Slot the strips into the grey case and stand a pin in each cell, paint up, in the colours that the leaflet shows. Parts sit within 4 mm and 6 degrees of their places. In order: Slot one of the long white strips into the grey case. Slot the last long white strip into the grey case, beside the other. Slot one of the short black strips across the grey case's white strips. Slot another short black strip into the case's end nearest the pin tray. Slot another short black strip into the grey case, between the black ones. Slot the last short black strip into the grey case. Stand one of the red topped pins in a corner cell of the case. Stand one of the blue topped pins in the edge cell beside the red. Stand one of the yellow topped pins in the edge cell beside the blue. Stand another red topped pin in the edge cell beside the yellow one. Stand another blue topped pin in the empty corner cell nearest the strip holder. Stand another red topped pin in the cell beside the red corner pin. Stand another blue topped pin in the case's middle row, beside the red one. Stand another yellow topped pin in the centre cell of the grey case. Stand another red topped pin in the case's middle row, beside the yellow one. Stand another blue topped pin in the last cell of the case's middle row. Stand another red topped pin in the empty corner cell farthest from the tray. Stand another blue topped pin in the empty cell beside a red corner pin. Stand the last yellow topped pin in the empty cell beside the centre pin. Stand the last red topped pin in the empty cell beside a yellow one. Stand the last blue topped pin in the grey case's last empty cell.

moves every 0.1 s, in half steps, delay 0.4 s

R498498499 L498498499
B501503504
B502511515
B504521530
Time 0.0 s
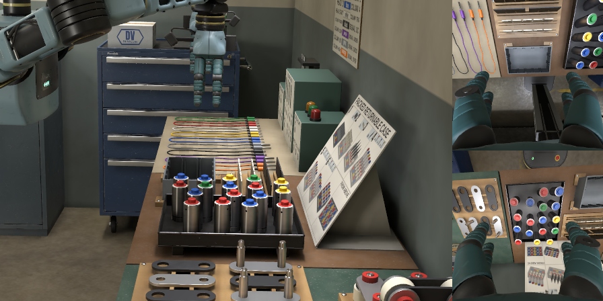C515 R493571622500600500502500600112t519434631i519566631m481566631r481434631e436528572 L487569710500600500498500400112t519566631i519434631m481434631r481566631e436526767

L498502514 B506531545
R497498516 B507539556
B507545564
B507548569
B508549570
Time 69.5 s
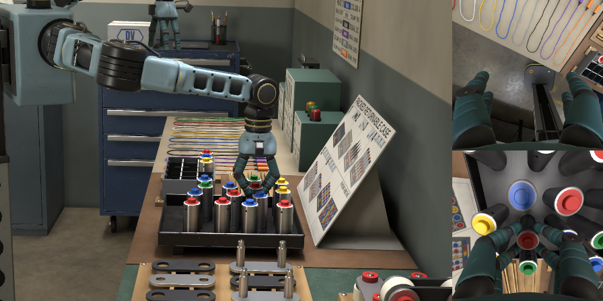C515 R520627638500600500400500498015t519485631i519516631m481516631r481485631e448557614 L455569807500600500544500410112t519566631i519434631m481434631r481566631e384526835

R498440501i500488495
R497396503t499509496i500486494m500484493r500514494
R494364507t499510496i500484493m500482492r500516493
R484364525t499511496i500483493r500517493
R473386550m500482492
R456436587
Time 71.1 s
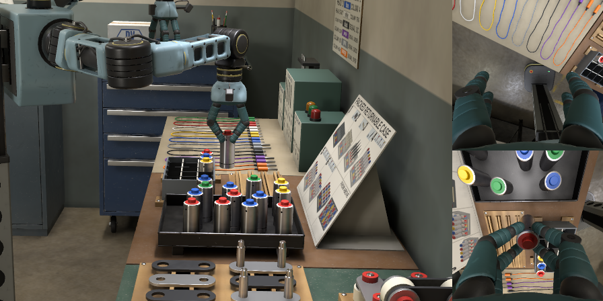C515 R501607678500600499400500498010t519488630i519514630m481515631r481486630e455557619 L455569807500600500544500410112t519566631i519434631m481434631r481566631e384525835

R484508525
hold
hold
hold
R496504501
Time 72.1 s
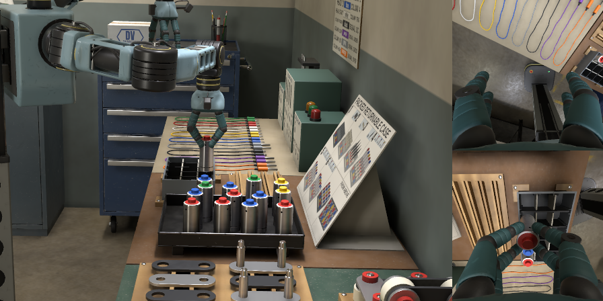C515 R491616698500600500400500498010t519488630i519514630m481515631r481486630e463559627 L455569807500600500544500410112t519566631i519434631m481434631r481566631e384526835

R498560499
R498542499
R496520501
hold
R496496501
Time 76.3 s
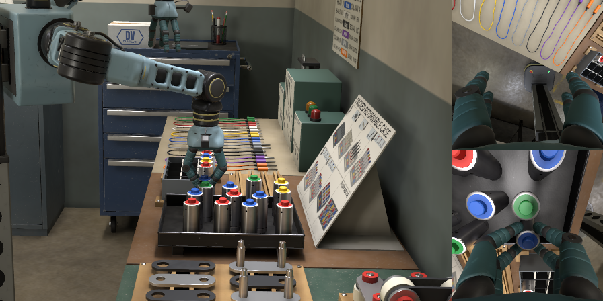C515 R491627650500600500400500498011t519488631i519515630m481514631r481486631e431552606 L455569807500600500544500410112t519566631i519434631m481434631r481566631e384525835

R498414522t499509496i500487494m500484493r500514494
R495400546t499511496i500485494m500482492r500516493
R495416586t499512495i500483493m500480491r500518492
R498452620
R498488641
R498510643
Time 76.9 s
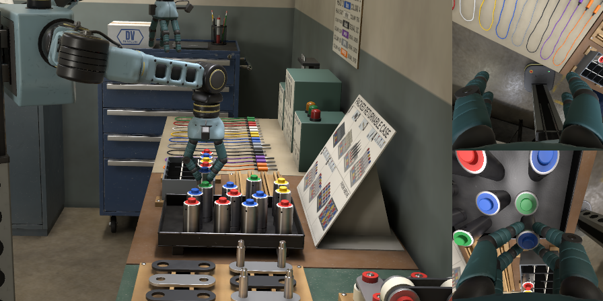C515 R491618652500600500400500498011t519488631i519515630m481514631r481486631e431552606 L455569807500600500544500410112t519566631i519434631m481434631r481566631e384525835

R494520621
R491522593
R492516554
hold
hold
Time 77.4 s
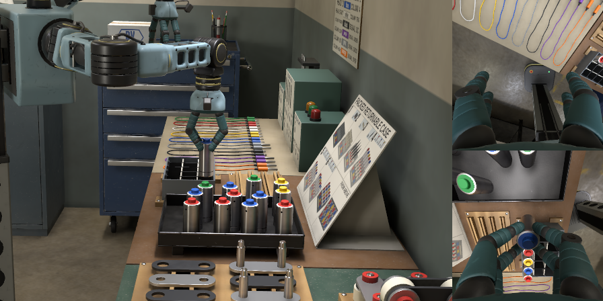C515 R491612679500600499400500498010t519488631i519514630m481514631r481487631e451556616 L455569807500600500544500410112t519566631i519434631m481434631r481566631e384525835

hold
hold
R499504502
R499514502
R498526501
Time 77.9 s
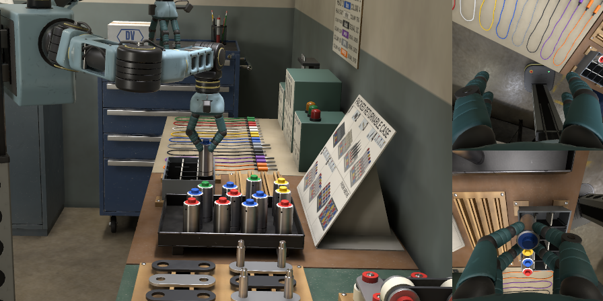C515 R491615688500600500400500498010t519488631i519514630m481514631r481487631e456558620 L455569807500600500544500410112t519566631i519434631m481434631r481566631e384525835

R498536501
R498554499
R496566499e507510506
R496560499e507508506
R496542501e507504506
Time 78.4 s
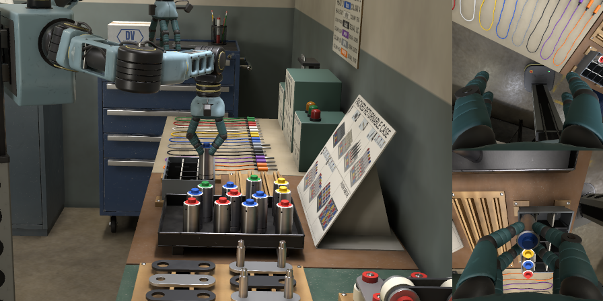C515 R491619688500600500400500498010t519488631i519514630m481514631r481487631e456559620 L455569807500600500544500410112t519566631i519434631m481434631r481566631e384525835

R496520501
hold
hold
hold
hold
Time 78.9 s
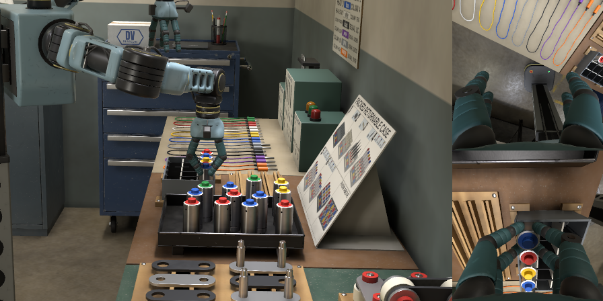C515 R491632688499600500400499498010t519488631i519514630m481514631r481487631e457561621 L455569807500600500544500410112t519566631i519434631m481434631r481566631e384525835

R498498501t499508497i501487495m501485494r501513495
R498500501t500503499i500496498m500495498r500505498
Rt500499500i500501500m500501500r500499500
R498496499t500497500i500503500m500503500r500497500
R498474499t500495500i500505500m500505500r500495500
R498442499t499489500i500510500m500509500r500490500
R500404494t499489500i500510500m500508500
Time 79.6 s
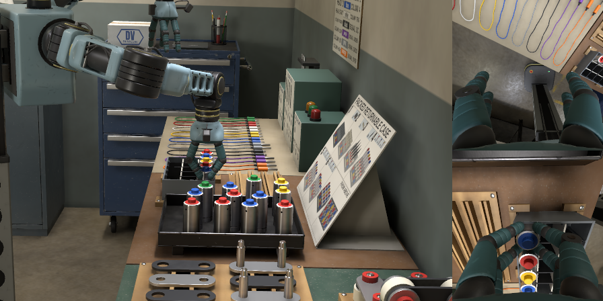C515 R491633688500600500400500498012t520487631i519515630m481515631r481486631e457561621 L455569807500600500544500410112t519566631i519434631m481434631r481566631e384525835

R502382478t499494500i500504500m500504500r500495500
R515404436500502500500t500499500r500499500
R526442389500504500500t500501500i500498500
R536476356499506502500
R540492343499506502500
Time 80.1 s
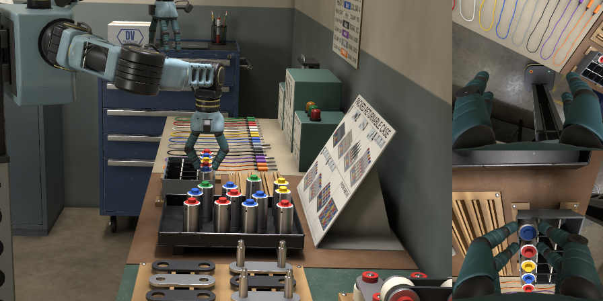C515 R491621687500600500400500498034t519475631i519525631m481524631r481476631e455558619 L455569807500600500544500410112t519566631i519434631m481434631r481566631e384525835

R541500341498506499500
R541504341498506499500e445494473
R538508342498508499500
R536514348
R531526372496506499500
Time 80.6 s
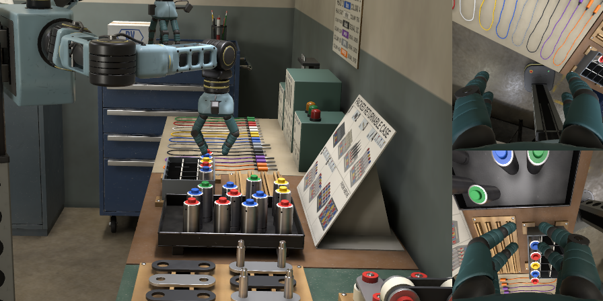C515 R498612661500600501400500502032t519476631i519524631m481524631r481476631e439553609 L455569807500600500544500410112t519566631i519434631m481434631r481566631e384526835

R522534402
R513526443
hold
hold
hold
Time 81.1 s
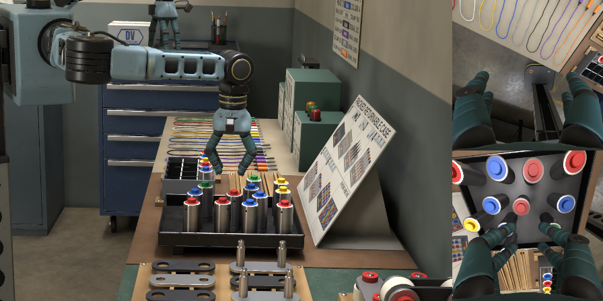C515 R506615629499600501400499506032t519476631i519524631m481524631r481476631e434553607 L455569807500600500544500410112t519566631i519434631m481434631r481566631e384526835

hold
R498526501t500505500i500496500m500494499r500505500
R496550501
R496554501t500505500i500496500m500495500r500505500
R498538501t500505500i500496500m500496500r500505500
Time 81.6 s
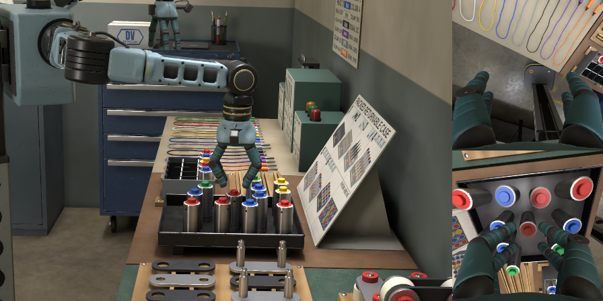C515 R507618624500600500400500507032t519476631i519524631m481524631r481476631e434553607 L455569807500600500544500410112t519566631i519434631m481434631r481566631e384526835

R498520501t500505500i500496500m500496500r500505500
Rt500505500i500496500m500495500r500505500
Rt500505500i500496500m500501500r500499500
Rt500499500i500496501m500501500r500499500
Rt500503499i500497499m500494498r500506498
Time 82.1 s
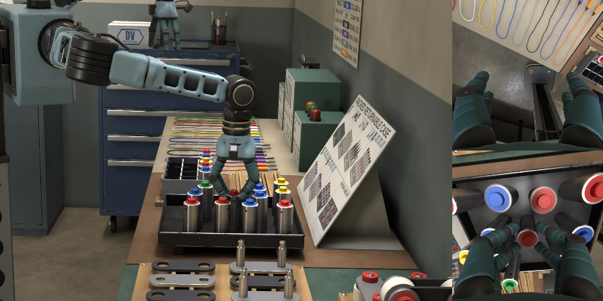C515 R507626624499600500400499507020t519483631i519519631m481518631r481482631e435553607 L455569807500600500544500410112t519566631i519434631m481434631r481566631e384526835

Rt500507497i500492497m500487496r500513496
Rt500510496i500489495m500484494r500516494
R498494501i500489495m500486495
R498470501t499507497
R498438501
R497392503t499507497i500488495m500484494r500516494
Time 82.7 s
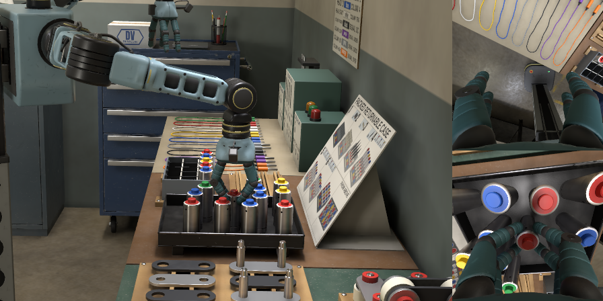C515 R507627624500600500400500507011t519487630i519515631m481516631r481485631e435553607 L455569807500600500544500410112t519566631i519434631m481434631r481566631e384526835

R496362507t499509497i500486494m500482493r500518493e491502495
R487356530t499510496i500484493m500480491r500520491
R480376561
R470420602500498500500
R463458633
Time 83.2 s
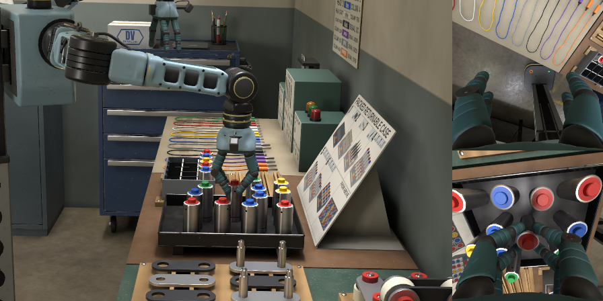C515 R508616624500600500400500507009t519489630i519514630m481516631r481485631e433552607 L455569807500600500544500410112t519566631i519434631m481434631r481566631e384525835

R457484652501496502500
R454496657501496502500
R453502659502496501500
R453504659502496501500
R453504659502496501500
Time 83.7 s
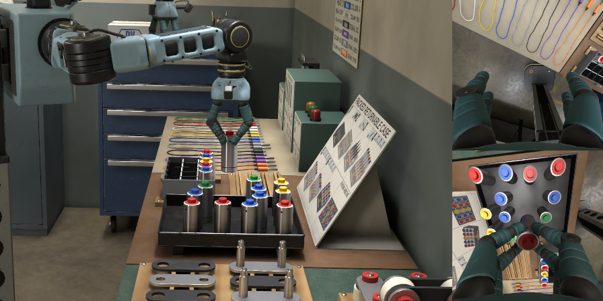C515 R503597643501600499400501506008t519489630i519513630m481516631r481485631e436553608 L455569807500600500544500410112t519566631i519434631m481434631r481566631e384525835

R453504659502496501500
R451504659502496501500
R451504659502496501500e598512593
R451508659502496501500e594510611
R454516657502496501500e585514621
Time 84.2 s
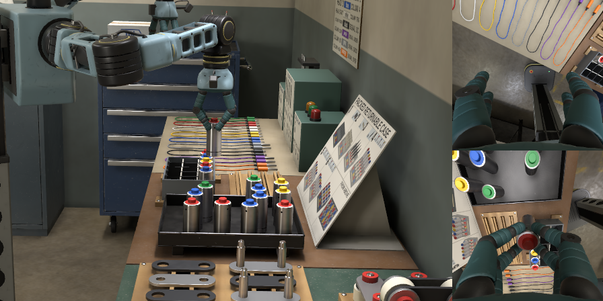C515 R494598677500600499400500503008t519489630i519513630m481516631r481485631e453555617 L455569807500600500544500410112t519566631i519434631m481434631r481566631e384525835

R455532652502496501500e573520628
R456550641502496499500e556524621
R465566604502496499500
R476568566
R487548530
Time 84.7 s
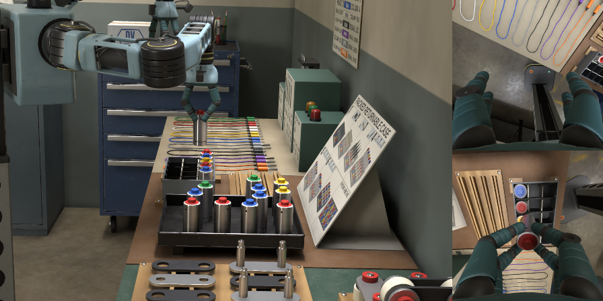C515 R485602712500600499400500500008t519489630i519513630m481516631r481485631e473558641 L455569807500600500544500410112t519566631i519434631m481434631r481566631e384525835

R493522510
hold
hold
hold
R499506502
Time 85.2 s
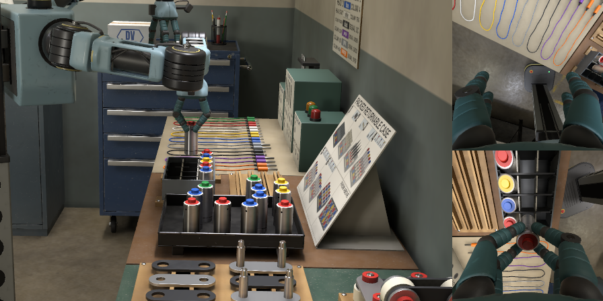C515 R479615730500600499400500498008t519489630i519513630m481516631r481485631e477563654 L455569808500600500544500410112t519566631i519434631m481434631r481566631e384525835

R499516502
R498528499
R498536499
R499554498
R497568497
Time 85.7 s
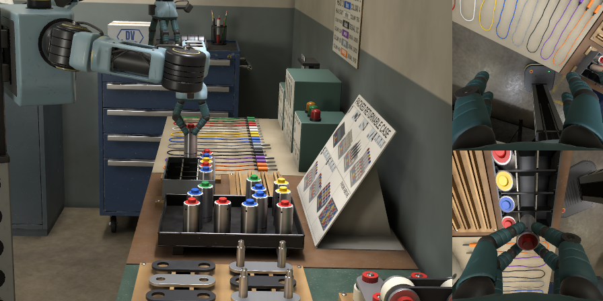C515 R480616730500600500400500498008t519489630i519513630m481516631r481485631e477564654 L455569808500600500544500410112t519566631i519434631m481434631r481566631e384525835

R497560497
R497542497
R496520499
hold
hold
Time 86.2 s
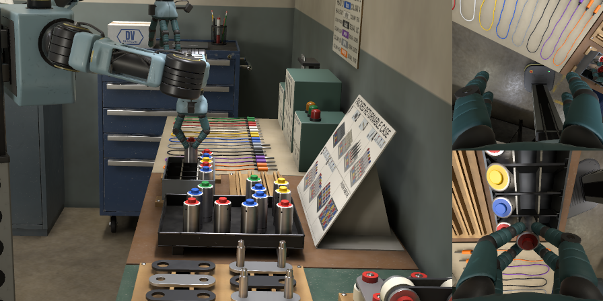C515 R480628730500600499400500498008t519489630i519513630m481516631r481485631e476569654 L455569808500600500544500410112t519566631i519434631m481434631r481566631e384525835

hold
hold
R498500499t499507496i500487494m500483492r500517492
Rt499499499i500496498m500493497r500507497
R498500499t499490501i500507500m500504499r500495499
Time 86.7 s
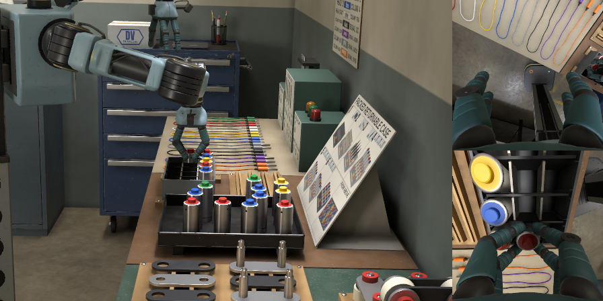C515 R480633730500600500400500498008t519489630i519513630m481515631r481485631e476570654 L455569808500600500544500410112t519566631i519434631m481434631r481566631e384525835

R498496499t500488501i500511501m500508500r500491500
R498476499t500488501i500512501m500509500r500491500
R499448498t500493501m500506501r500491501
R500410492i500503501
R500386477t500500501r500499500
R503402434t500502500i500499500r500501500
R505440391r500502500
